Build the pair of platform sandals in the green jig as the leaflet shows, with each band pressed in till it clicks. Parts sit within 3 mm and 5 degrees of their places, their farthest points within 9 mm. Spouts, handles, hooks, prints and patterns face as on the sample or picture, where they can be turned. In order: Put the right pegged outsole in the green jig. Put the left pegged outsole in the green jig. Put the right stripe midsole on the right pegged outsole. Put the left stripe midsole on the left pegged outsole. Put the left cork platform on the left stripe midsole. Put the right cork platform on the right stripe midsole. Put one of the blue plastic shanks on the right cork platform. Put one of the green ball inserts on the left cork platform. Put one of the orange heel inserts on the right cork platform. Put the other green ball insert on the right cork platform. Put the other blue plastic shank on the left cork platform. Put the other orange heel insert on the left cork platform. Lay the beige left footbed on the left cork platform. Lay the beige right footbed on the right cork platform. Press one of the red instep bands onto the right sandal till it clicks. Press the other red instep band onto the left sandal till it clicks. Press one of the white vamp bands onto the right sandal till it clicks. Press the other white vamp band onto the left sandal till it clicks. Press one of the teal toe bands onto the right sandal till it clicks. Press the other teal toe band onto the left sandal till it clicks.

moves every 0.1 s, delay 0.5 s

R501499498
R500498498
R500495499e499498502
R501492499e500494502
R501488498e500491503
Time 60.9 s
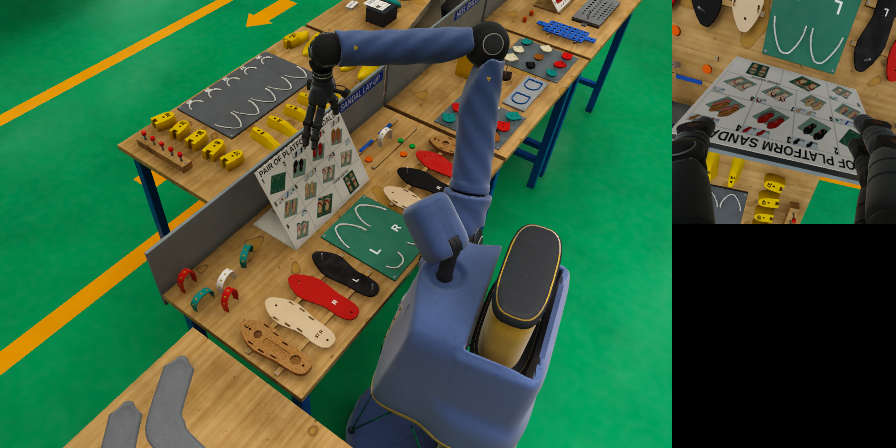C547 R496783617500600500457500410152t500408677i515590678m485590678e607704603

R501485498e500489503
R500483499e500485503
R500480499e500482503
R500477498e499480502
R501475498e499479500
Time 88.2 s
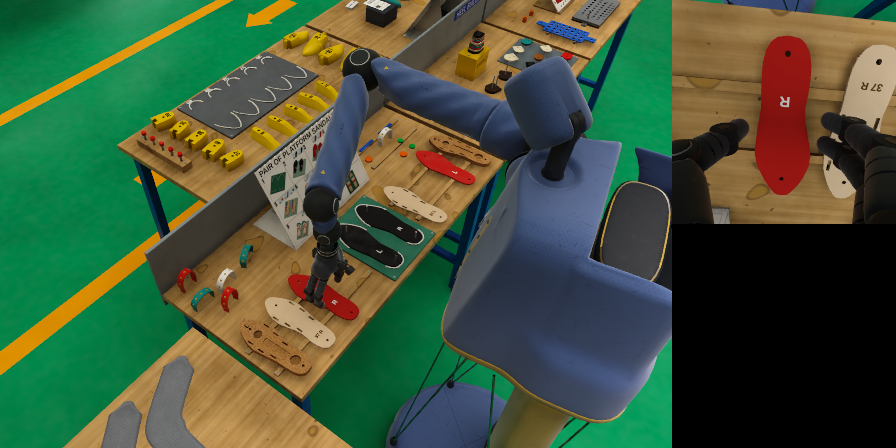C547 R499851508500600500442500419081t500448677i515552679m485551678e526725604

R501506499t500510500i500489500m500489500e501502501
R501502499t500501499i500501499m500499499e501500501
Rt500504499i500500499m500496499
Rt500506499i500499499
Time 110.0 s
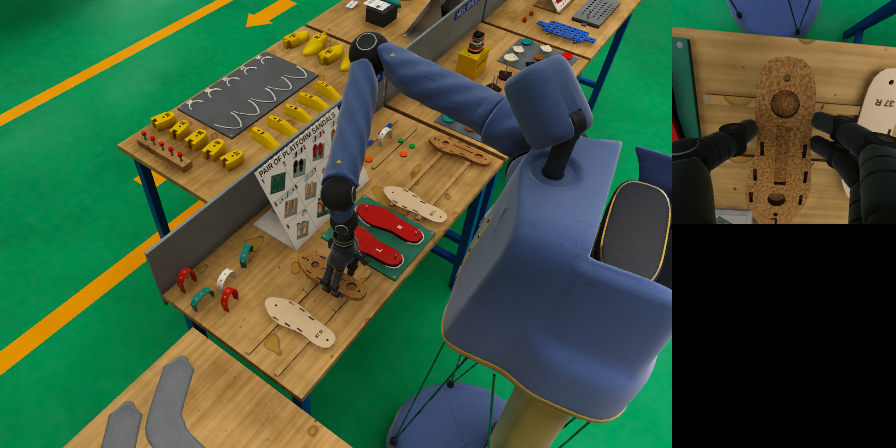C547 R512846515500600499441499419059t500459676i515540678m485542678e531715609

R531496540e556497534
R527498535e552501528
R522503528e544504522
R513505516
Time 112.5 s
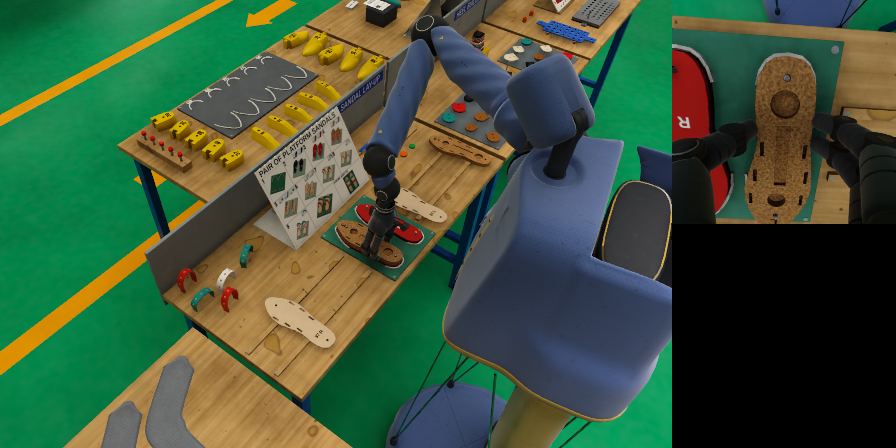C547 R541856554498600501440500420059t500459676i515540677m485542678e577721643

Rt500495500i500505500m500504500
Ri500503500m500502500
hold
R500498498
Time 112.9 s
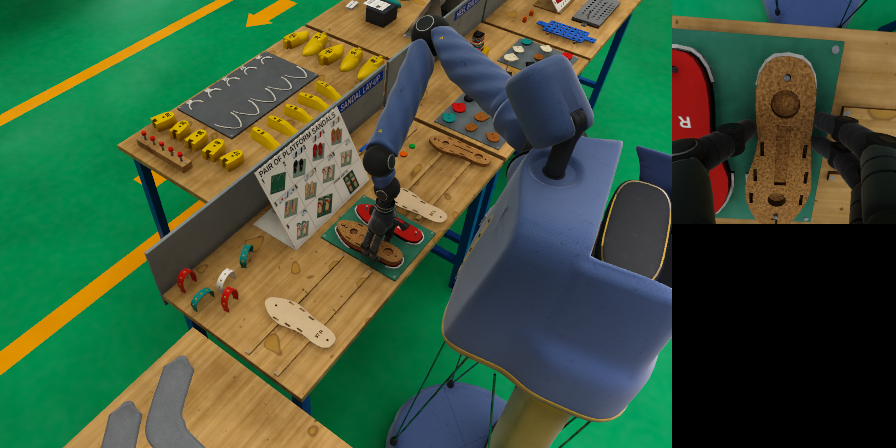C547 R541856555499600501440500420064t500457676i515543678m485544678e577721643

hold
hold
hold
R501493498
R502487500
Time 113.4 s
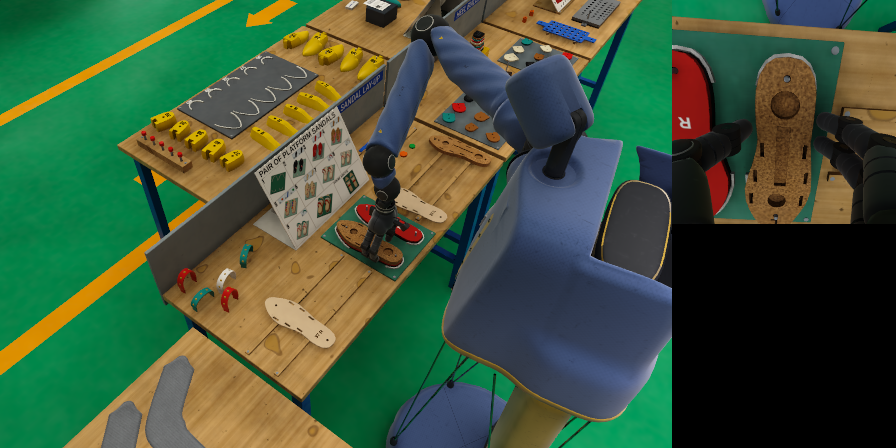C547 R541856554499600501440500420072t500452676i515546678m485547678e577721643

R507480507
R513477515t500498501i500503501m500502500
R522482526e554487520
R529490536500500500500t500498500i500502500e568494521
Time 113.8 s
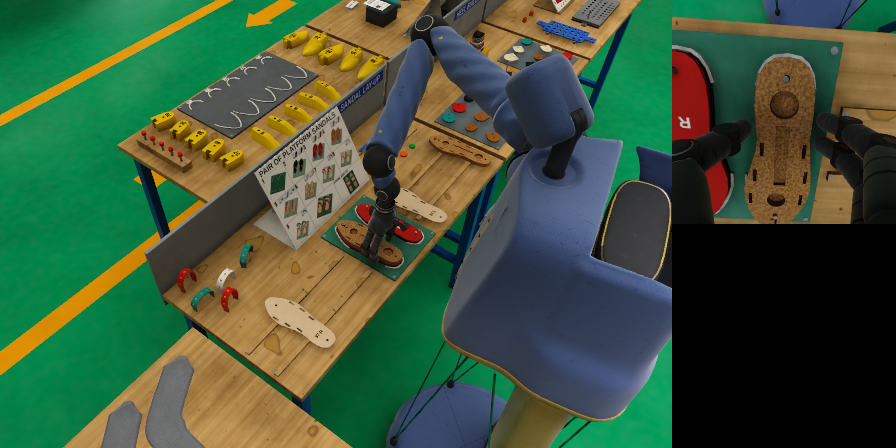C547 R541855554499600501440500420073t500452676i515546678m485547678e576721643

R533496539e576498520
R532498540e579502516
R531498540e579504511
R531498540500499499500e581505506
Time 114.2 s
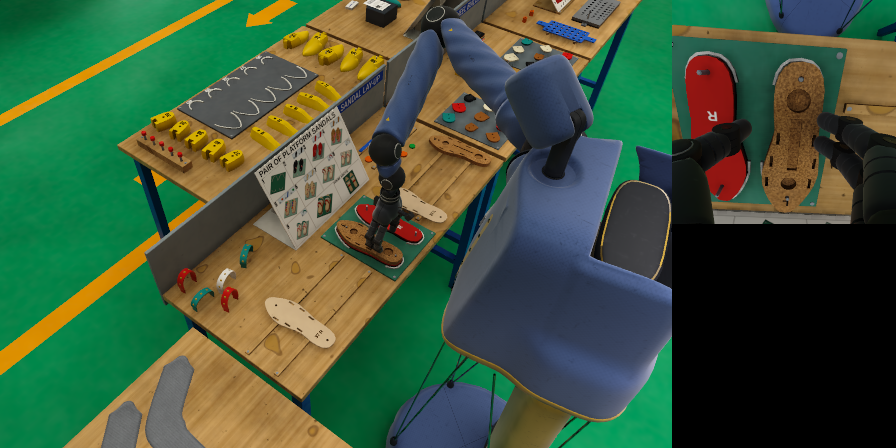C547 R545847559498600501440500420075t500451677i515548678m485548678e584716646

R531498539e580507501
R532498539e579511496
R532498540e577511492
R532498540
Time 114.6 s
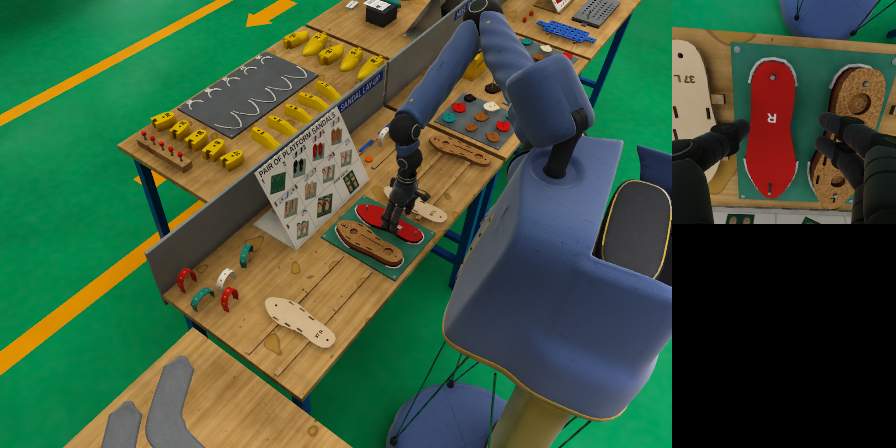C547 R560846578498600501440499420077t500449676i515549678m485549678e616714654

R532499540e571517483
R531499540
R531498541
R532497540
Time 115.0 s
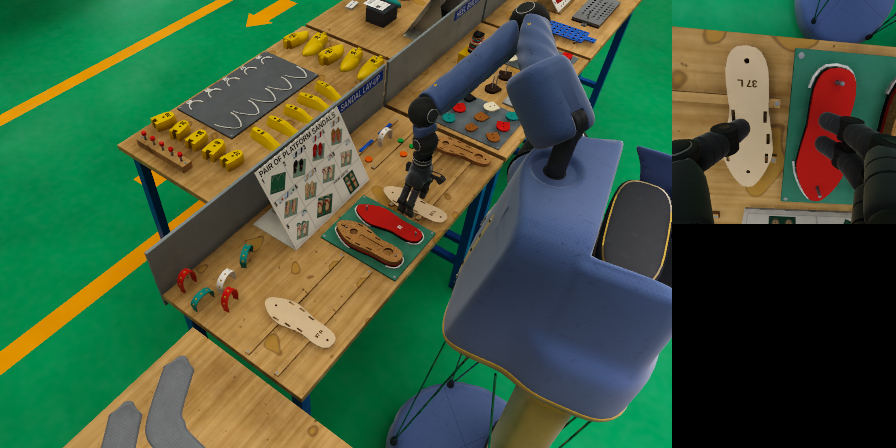C547 R574845596499600500441499419077t500449676i515549678m485549678e651717654

R532498540501499499500
R532498541
R531498541
R531498541
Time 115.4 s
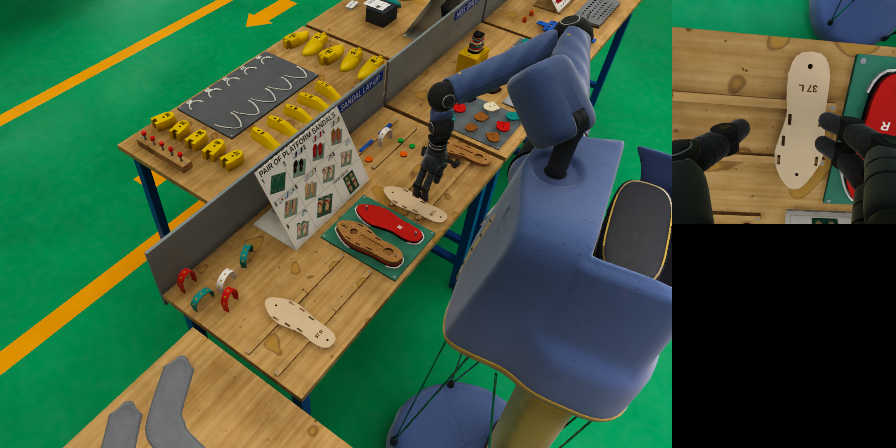C547 R588845614499600500441499420077t500449676i515549678m485549678e682724647

R531498541
R532498540
R532498541
R531498541e518505486
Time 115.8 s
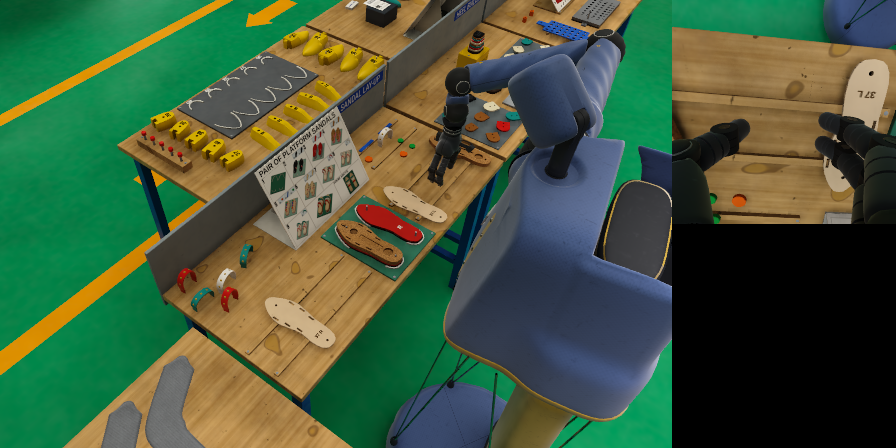C547 R603845633499600499441499419077t500449676i515549678m485549678e704729637

R531498539e513506489
R529498537501499499500
R525501531
R517504522e500489501
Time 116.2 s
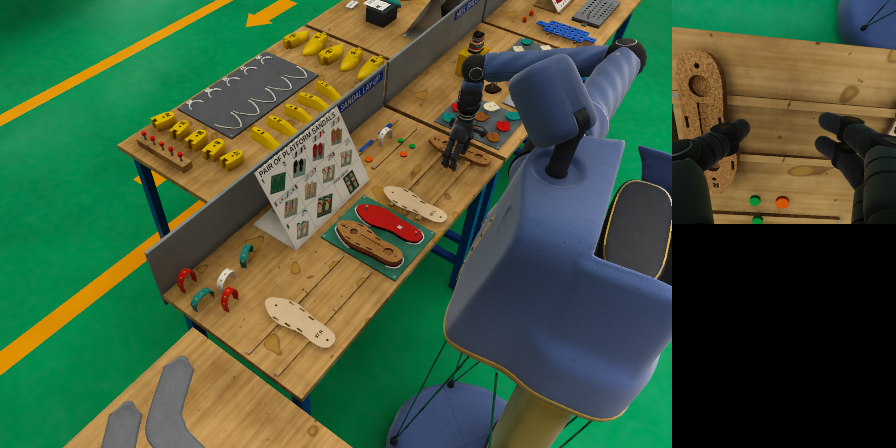C547 R617844651500600499441499419077t500449676i515549678m485549678e718731628

R509508511e499487502
R503509503e497492503
Re498496502
R500500498
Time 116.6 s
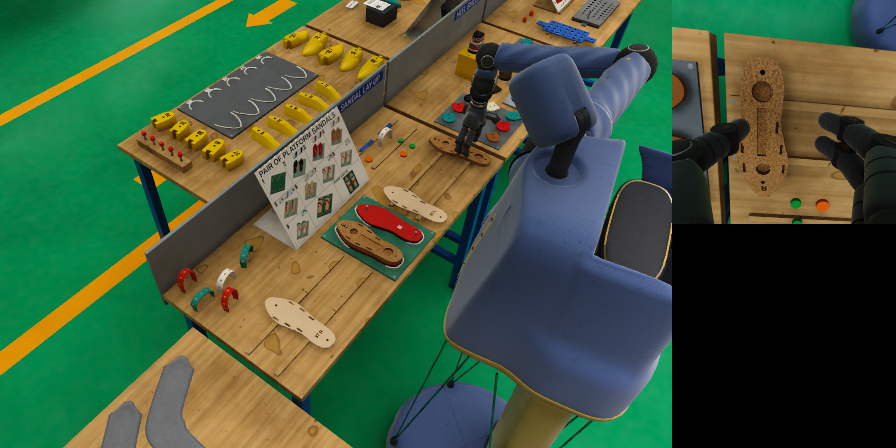C547 R631844669500600499442499419077t500449676i515549678m485549678e724733623

R500499498
hold
hold
R501504499
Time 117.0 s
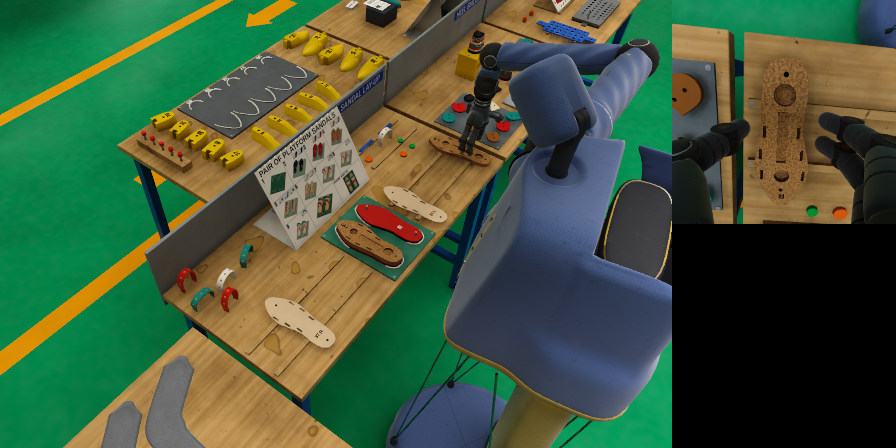C547 R634848674500600500442500418077t500449676i515549678m485549678e724729623

R502511499
R502515499
R502516499t500504500i500496500m500496500
R501514499501500501500t500512500i500488500m500488500
R500511498t500512500i500488500m500488500
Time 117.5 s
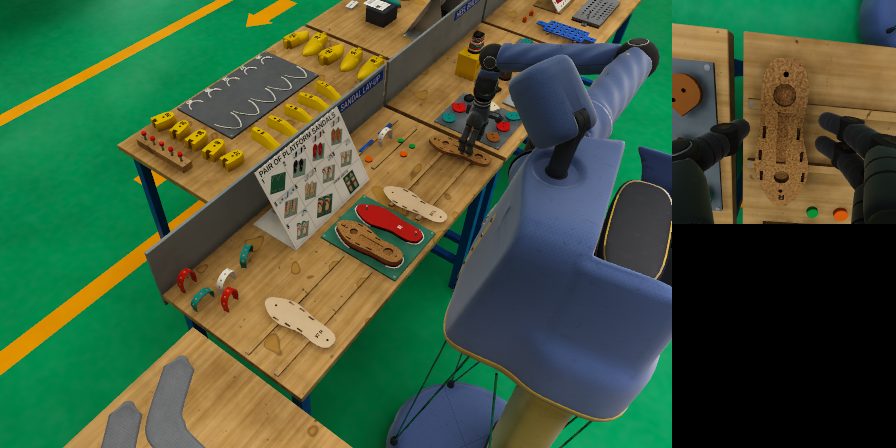C547 R634848674500600500442500419077t500449676i515549678m485549678e724728624

R501505498t500507500i500494500m500494500
Rt500506499i500497499m500496499
Rt500518496i500488497m500487497
Rt500529492i500479495m500479495
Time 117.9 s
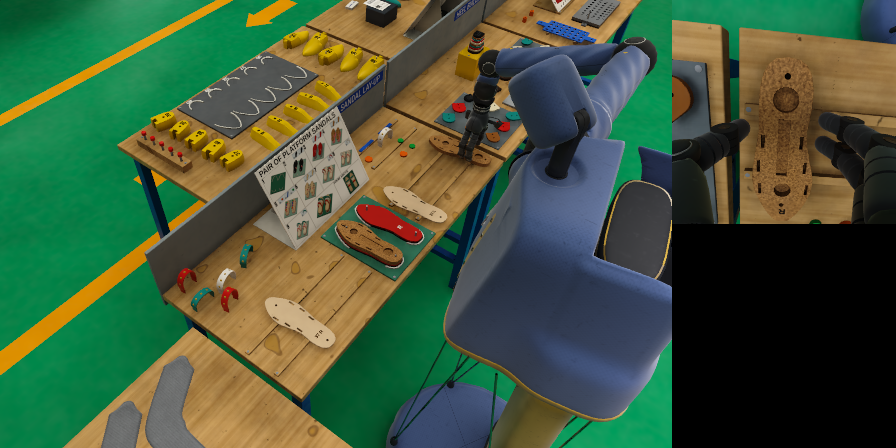C547 R635855674501600500442500419076t500450676i515548678m485548678e722728625

R500499498m500479495
R500499498t500531491i500477495m500476494
hold
Ri500476495
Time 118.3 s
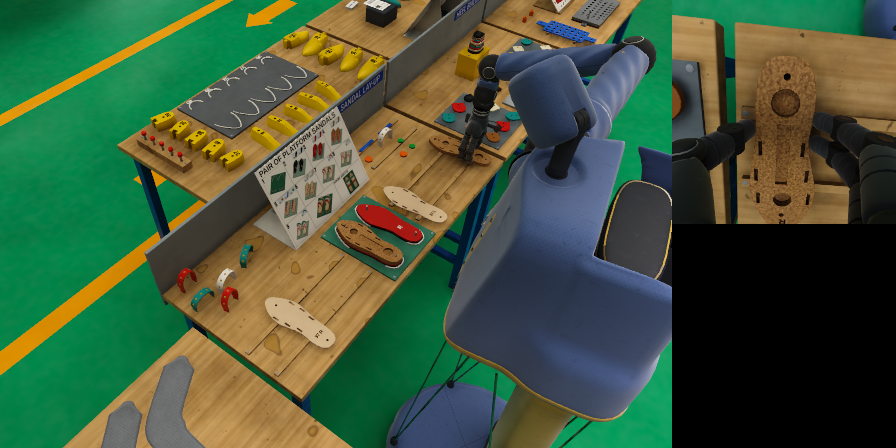C547 R635858674500600501442500419062t500457677i515541678m485541678e722728625

R500498499
R500493499
R499486498
R494479491e502503498
R488475482e502504498
R479479471500501500500e496500503
R472487463e490498508
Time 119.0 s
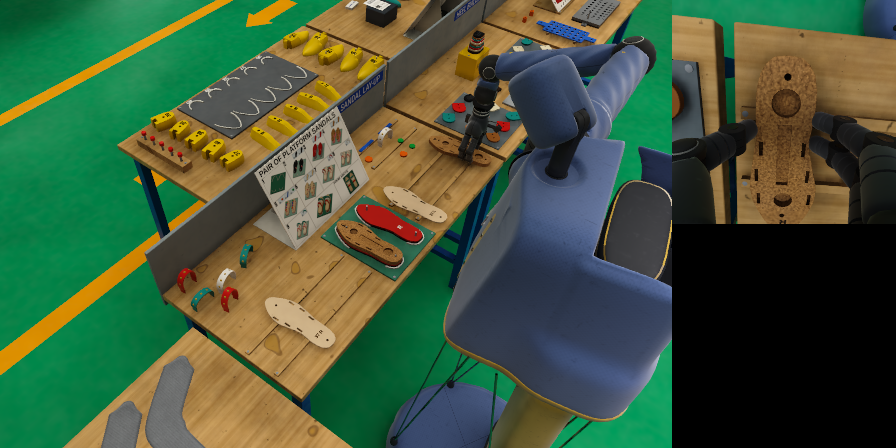C547 R635858674500600500442500419059t500459676i515540678m485541678e722728625

R468493459e486499511
R467496457e482501513
R467497457499501500500e479500515
R467497457e478498516
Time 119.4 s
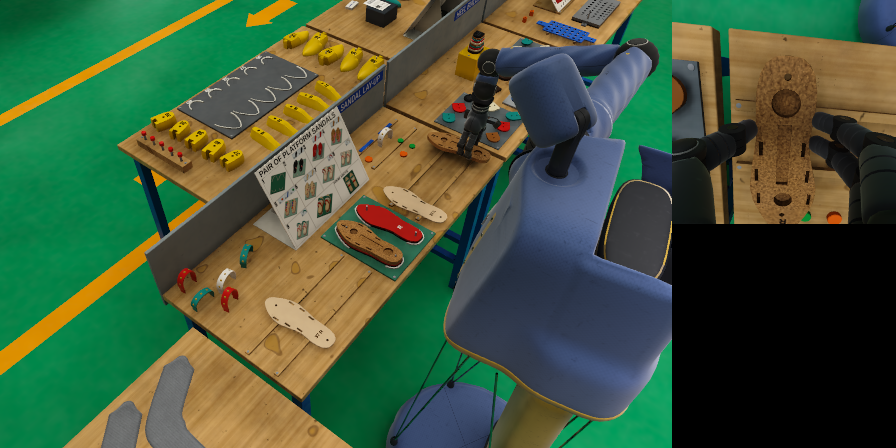C547 R631850669500600501442501419059t500459676i515540678m485541678e724729624

R468496457e475497517
R468496456e472499517
R468496457
R467496457499501501500
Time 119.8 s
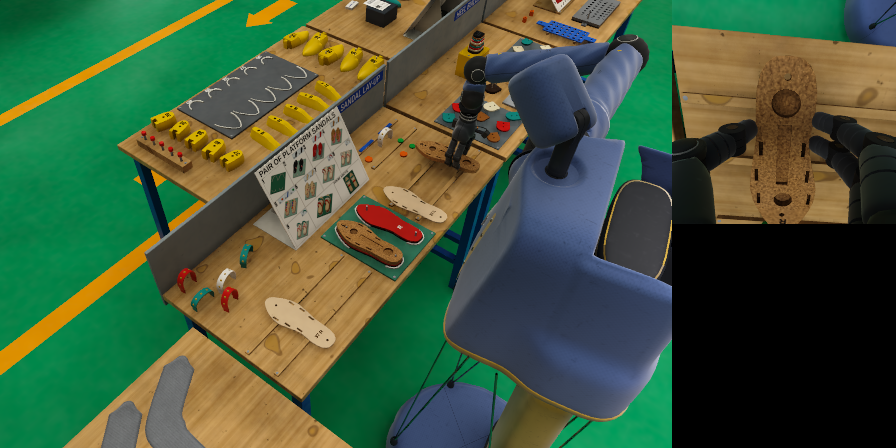C547 R617847651500600501441501419059t500459676i515540678m485541678e718728628

R468497457
R468496457
R467496457
R467496457499501500500
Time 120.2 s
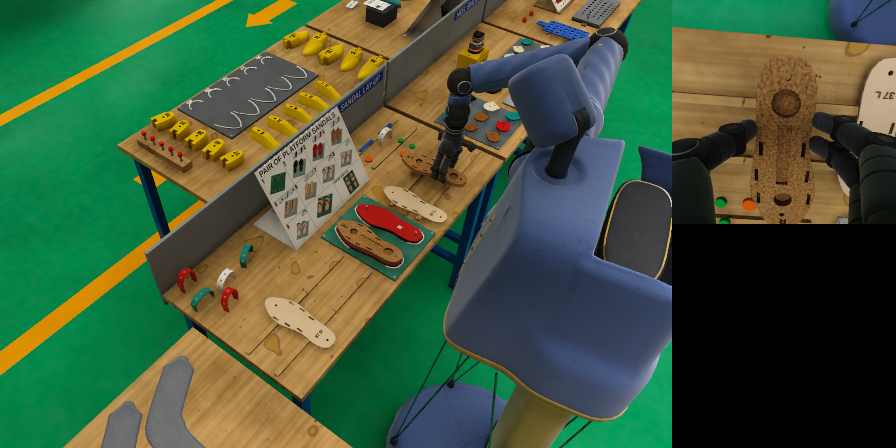C547 R602846632500600501441501420059t500459676i515540678m485541678e706727636

R468496458
R469496457e443498513
R468496457e438495511
R468496458
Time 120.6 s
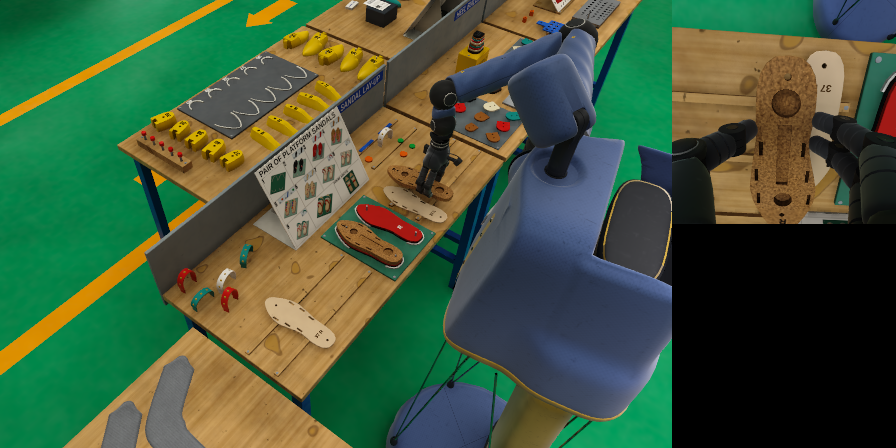C547 R587846614500600501440500420059t500459676i515540678m485541678e686726646

R472498463500501500500
R478501470
R487504481
R495507491
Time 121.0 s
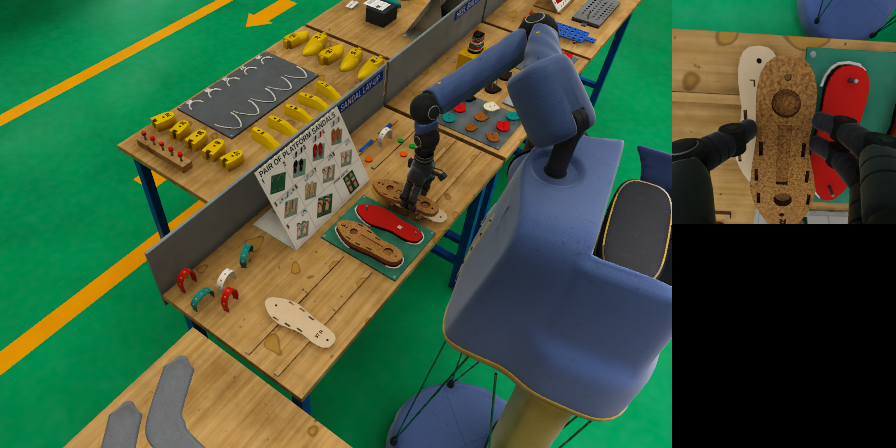C547 R573845595500600500439500421059t500459676i515540678m485541678e659725653

R499504496
hold
hold
R500499499500500501500
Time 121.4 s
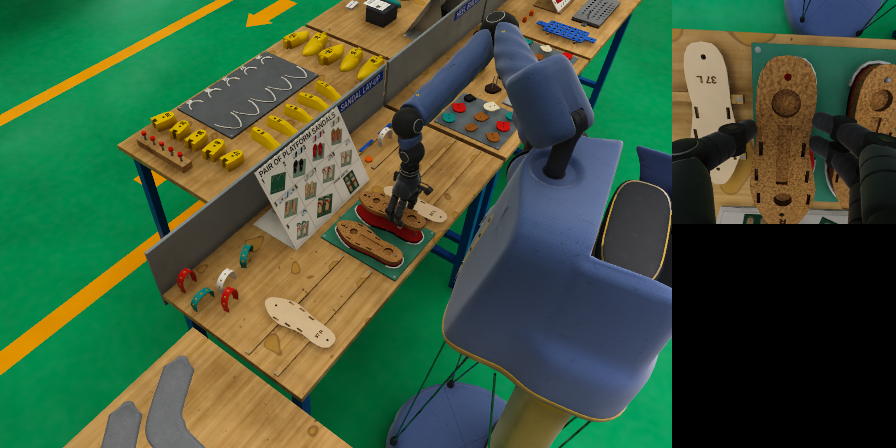C547 R561845581500600501438501421059t500459676i515540678m485541678e630725655

hold
hold
R501502499
R501505499501500500500
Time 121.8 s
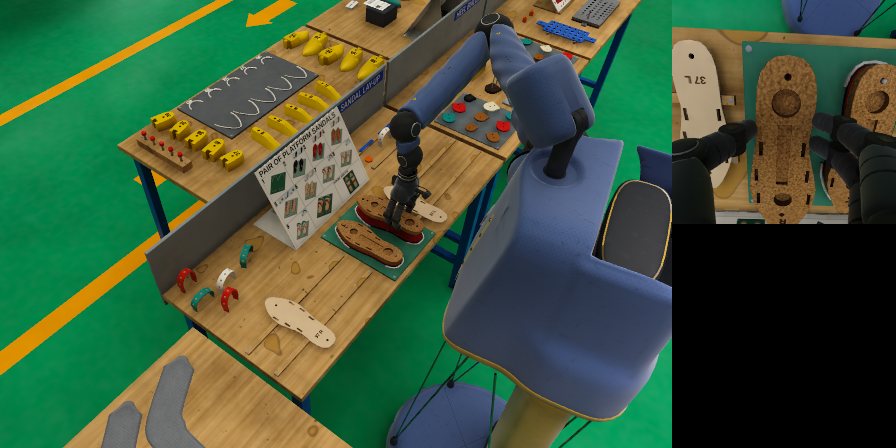C547 R560847580500600500438500421059t500459676i515540678m485541678e626726655

R501507499e500501500
R500508499
R500511499
R501514499
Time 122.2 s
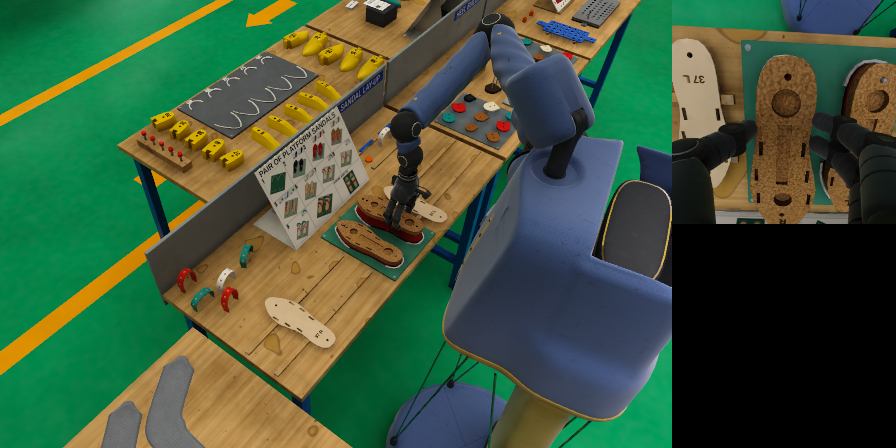C547 R560847580499600500438500421059t500459676i515540678m485541678e627726655

R501513499
R500510499
R500507499
Rt500523495i500482497m500482497
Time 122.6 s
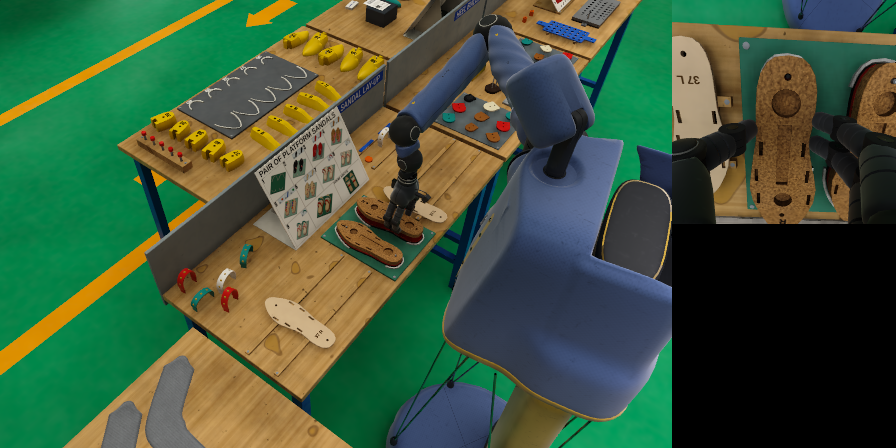C547 R560852580499600501438500421059t500459676i515540678m485541678e626727655

R501501499t500508499i500494500m500494500
R501498499t500499500i500501500m500501500
R501498499t500498500i500502500m500502500
Rt500497500i500503500m500503500
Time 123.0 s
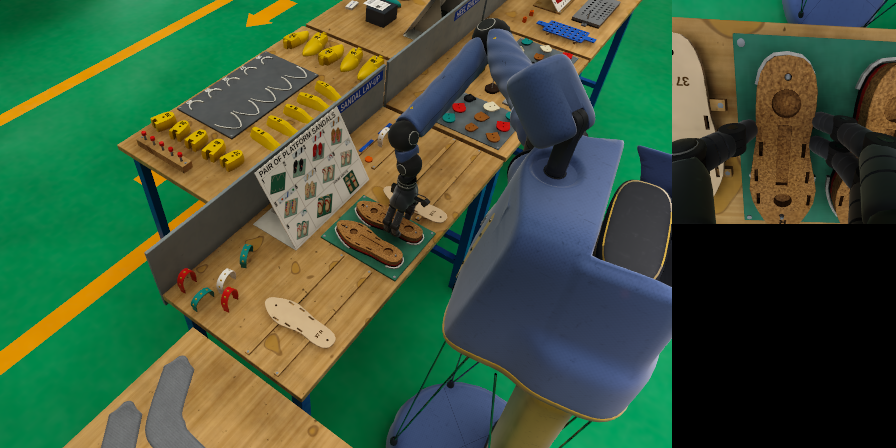C547 R560856580499600501438500421059t500459676i515540678m485541677e625730655

Rt500496500i500503500m500503500
Rt500495500i500504500m500504500
Rm500503500
R500498499
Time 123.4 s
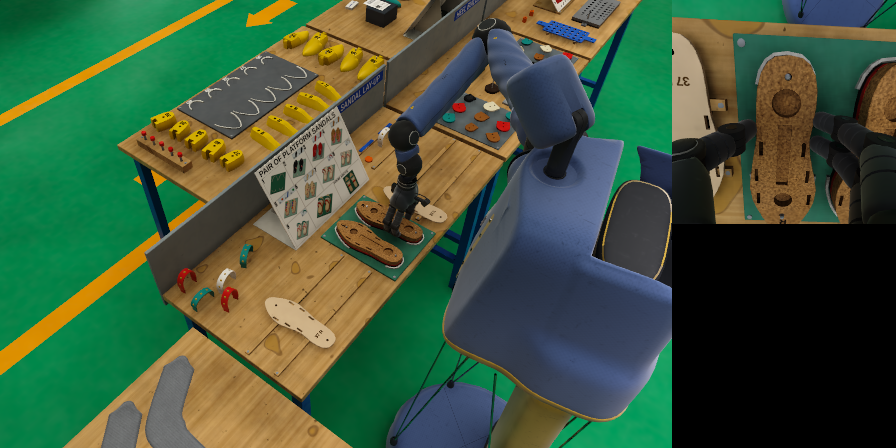C547 R560855580499600501438500421063t500457676i515542678m485542678e626730655

R500493499
R500487499
R500484499
R501485498
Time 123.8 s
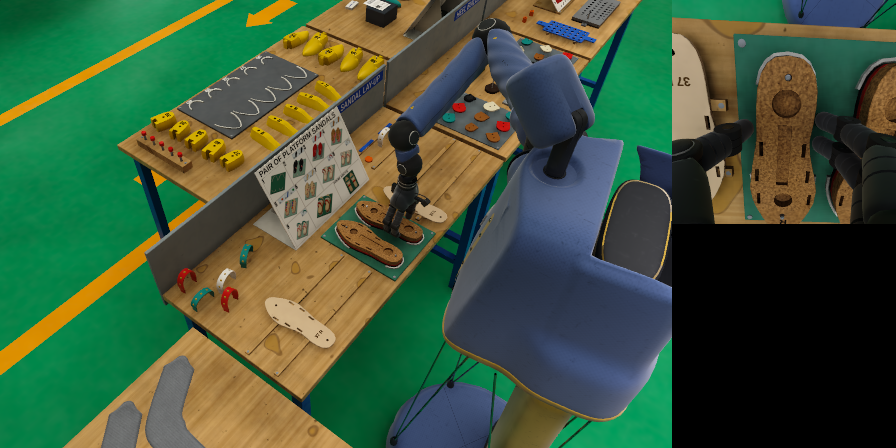C547 R560855580499600501438500421071t500453676i515546678m485546678e626730655

R501491498
hold
hold
hold
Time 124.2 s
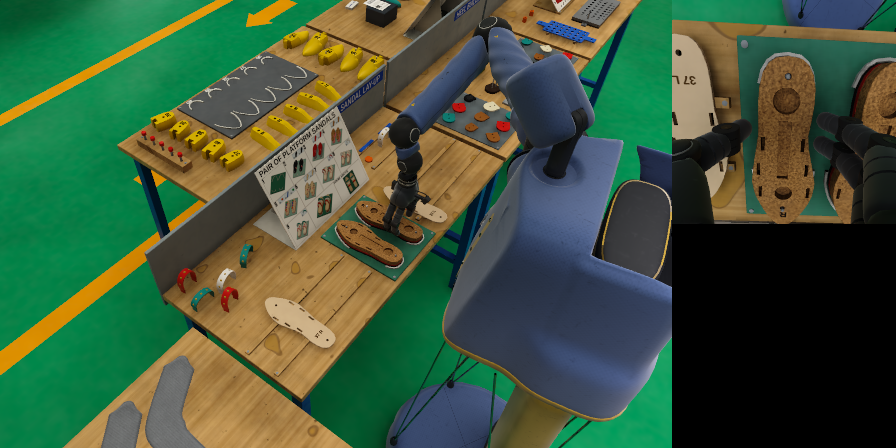C547 R560852580499600501438500421073t500451676i515547678m485547678e626729655

hold
Rt500494503i500507502m500507502
Rt500479504i500519503m500519503
Rt500468503i500534502m500534502
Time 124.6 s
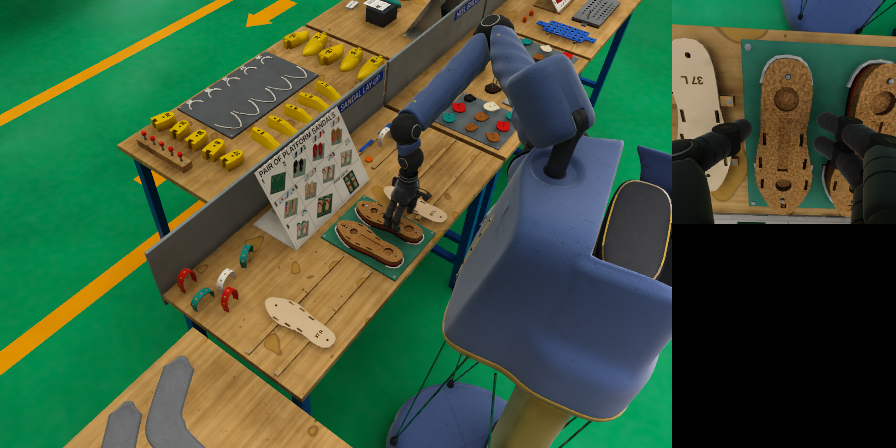C547 R560849580499600501438500421073t500451676i515547678m485547678e627727655

Rt500467499i500534499m500534499
Rt500480497i500522497m500522497
Rt500487496i500512497m500512497
Rt500492497
Rt500496499
